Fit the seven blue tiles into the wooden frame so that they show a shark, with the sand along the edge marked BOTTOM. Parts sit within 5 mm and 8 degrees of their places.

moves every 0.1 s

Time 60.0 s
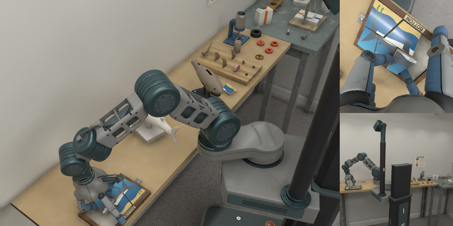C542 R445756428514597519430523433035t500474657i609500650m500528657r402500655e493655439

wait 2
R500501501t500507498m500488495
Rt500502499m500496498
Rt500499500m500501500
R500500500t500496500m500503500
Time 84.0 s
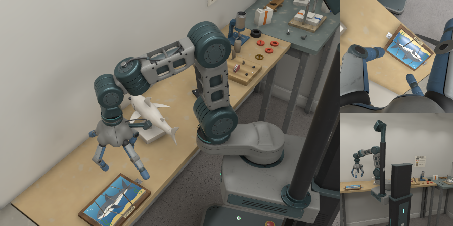C542 R460721443500600500431500427080t500451657i624500638m500550657r376500638e526634464

hold
hold
hold
hold
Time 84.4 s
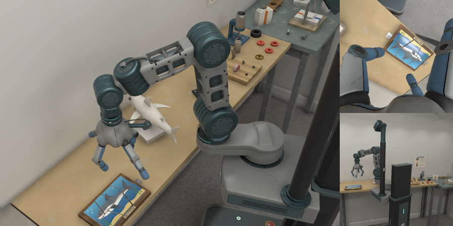C542 R460722443500600500431500427080t500451657i624500638m500550657r376500638e526634464

hold
hold
hold
hold
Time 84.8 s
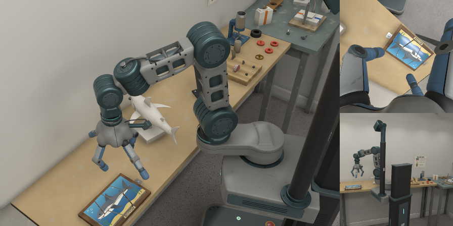C542 R460722443500600500431500427080t500451657i624500638m500550657r376500638e526634464

done
